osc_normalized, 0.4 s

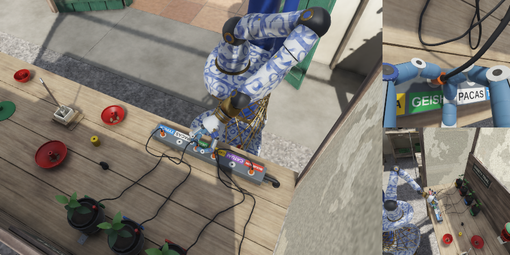R 498 124 867, 72 -26 -64, -21 -96 17, 6, tips 0 -16 134, 6 5 131, -5 8 130. Base. Camera 903 476 1805, -41 -37 -83, -62 78 -4

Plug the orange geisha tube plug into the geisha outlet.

[-0.001, -0.018, -0.007, 0.000, 0.000, 0.000, 1.00, 0.000, 0.034, -0.028, -0.042, -0.021, -0.040, 0.040, -0.024, -0.036, 0.000, 0.000, 0.000]
